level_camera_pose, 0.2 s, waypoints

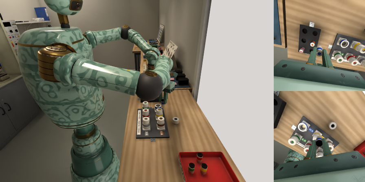R 117 428 697, 1 100 1, 75 0 -66, 20. L 81 428 898, -1 100 0, -3 0 -100, 19. Base. Camera 563, -3 46 89, 100 6 0
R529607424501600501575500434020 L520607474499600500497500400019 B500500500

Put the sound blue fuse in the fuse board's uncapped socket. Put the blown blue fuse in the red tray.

R532607412500600500572500431000 L522607461500600500497500400000
